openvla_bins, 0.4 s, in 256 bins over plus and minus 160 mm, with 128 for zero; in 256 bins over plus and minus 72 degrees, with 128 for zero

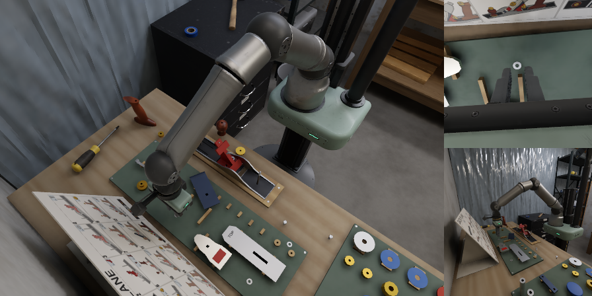R -133 170 811, -2 57 82, -78 -53 34, 19. Base. Camera 1639, 3 -57 -82

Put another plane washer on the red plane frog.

129 137 140 128 128 128 44 128 128 128
